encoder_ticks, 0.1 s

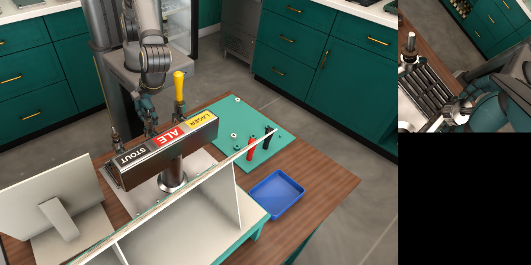R joints 23 26 0 93 -9 78 156, 417 -183 203, 31 2 -95, -95 -8 -31, 46, tips 12 10 104, 20 68 106, 6 68 105. Torso joints 554. Base. Camera 968 -458 747, -54 46 -71, 63 77 2
2309,2341,2053,3109,1943,2936,3826,46,12,10,104,20,68,106,6,68,105,554,0,0,2048

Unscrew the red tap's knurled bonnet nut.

2310,2340,2053,3110,1941,2936,3820,42,12,13,104,20,65,106,6,65,105,554,0,0,2048
